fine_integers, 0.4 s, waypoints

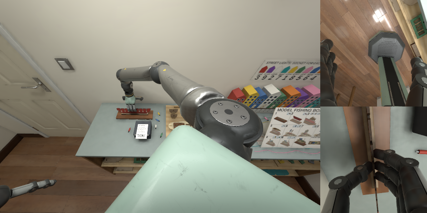R 628 -359 92, -5 5 -100, -62 78 7, 0, tips 0 -9 144, 23 7 146, 0 7 146, -23 7 146. L 432 223 303, 0 0 -100, 0 -100 0, 126, tips 0 76 145, 23 -74 147, 0 -74 147, -23 -74 147. Base. Head -51 49. Camera 105 -61 765, 41 -51 -75, -78 -63 0
62762,-35919,9179,10153,-29380,-981,0,0,-857,14415,2303,715,14594,0,713,14595,-2303,710,14625,43195,22250,30308,31414,14,-31,12610,0,7574,14486,2303,-7405,14655,0,-7405,14655,-2303,-7405,14655,0,0,0,-8886,8498

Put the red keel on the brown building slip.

62738,-36007,8602,10151,-29376,-969,0,0,349,13774,2303,54,14278,0,68,14283,-2303,-56,14313,43170,22169,30328,31408,8,-19,12610,0,7574,14486,2303,-7405,14655,0,-7405,14655,-2303,-7405,14655,-9,-3,-2,-8868,8499
